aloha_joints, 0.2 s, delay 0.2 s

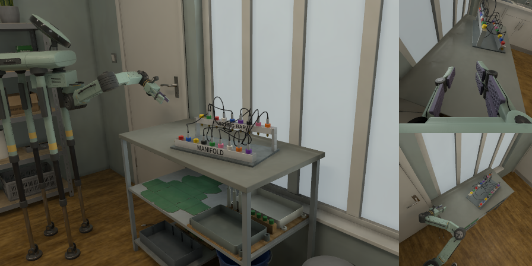R joints 45 110 -84 119 57 -111 -82, 769 -17 972, 62 -58 -52, -59 -79 17, 45. Torso joints 574. Base. Camera 919 -2000 1313, 3 96 -27, 100 -4 -4
[0.782, 1.917, -1.467, 2.085, 0.987, -1.933, -1.435, 0.37, 0.574, 0.000, 0.000, 0.000]

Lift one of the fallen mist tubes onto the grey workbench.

[0.706, 1.917, -1.301, 2.193, 1.402, -1.844, -1.444, 0.38, 0.574, 0.000, 0.000, 0.000]
